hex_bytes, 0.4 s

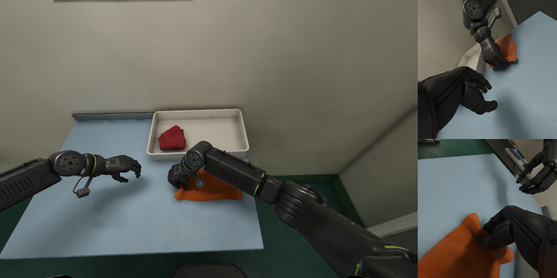R -105 655 294, 8 100 0, -99 8 -6, 6, tips 12 24 105, 18 45 106, 3 42 106, -11 39 103, -24 40 92. L -267 581 290, 8 100 4, -87 9 -48, 26, tips 13 -20 104, 17 -59 105, 4 -59 105, -10 -59 102, -23 -61 91. Base. Head 0 52. Camera 673, 0 78 62, 100 0 0

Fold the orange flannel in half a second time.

7F76CC6176CD7ED800FFF8018377E67FF7E77F48037F37FC800800800800800800800800800800800800AC0800800800800800800800800800800800800800800800800800800800800
